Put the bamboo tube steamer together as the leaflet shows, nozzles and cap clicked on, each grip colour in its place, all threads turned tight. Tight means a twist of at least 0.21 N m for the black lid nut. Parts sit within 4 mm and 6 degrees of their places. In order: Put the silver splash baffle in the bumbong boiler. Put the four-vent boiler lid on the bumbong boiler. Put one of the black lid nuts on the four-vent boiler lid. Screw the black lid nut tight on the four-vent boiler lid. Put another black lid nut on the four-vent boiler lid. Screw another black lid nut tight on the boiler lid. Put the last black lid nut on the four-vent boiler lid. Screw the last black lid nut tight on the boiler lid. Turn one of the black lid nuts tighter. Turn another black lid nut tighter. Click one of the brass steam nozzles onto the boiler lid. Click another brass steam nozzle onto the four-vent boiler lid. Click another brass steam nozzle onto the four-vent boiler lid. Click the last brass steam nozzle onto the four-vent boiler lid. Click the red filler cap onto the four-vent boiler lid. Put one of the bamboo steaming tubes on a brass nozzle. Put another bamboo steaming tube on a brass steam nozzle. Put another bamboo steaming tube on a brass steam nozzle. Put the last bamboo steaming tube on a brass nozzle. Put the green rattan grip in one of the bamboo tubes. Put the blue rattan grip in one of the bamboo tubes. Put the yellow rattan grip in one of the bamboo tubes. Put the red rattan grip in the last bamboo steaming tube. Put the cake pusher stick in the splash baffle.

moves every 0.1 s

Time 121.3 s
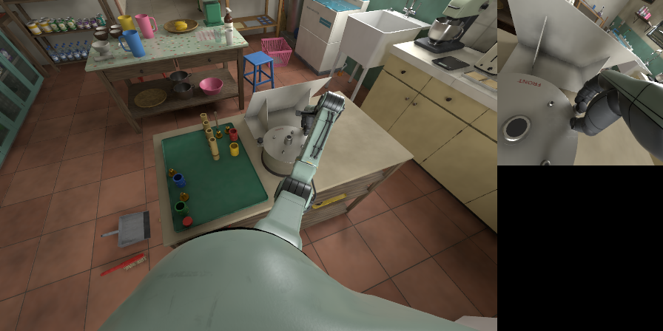C554 R570657419500600501511499599038t520530648i531587650m509588651r487548580e535630316 E491554

R526500496499498500500i499496500m498491498
R517501511500498500500i499491499m499498499
R503501526500497500500i499491499m501501500
R486500522500497500500i500498500
R473499510501497499500i500501500
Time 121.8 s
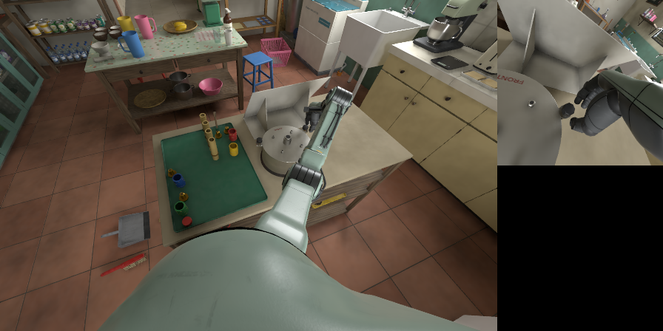C554 R574658426499600499506501600032t519530648i530581650m508582649r487548580e538620322 E491554

R468499502501497499500
R467500499500497500500t506503500
R477501487500497500500t507507500
R492501475500497500500
R509500479500498501500t500501500
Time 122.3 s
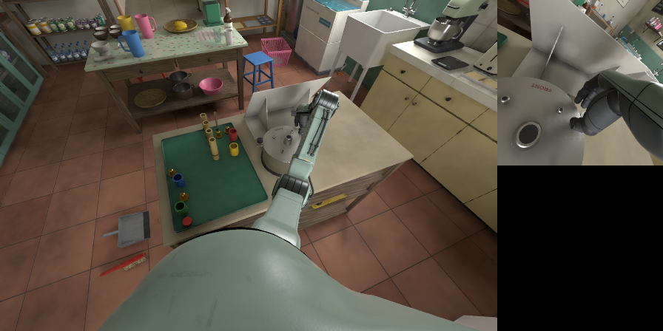C554 R562658421501600500500500600033t521530649i531583650m508582649r487548580e532630317 E491554

R520499491500497501500
R526500499499497500500t499499500m499499500
R530501500499498500500m498494499
R530501498499498501500m498491498
R526500500500498500500i499497500m499492498
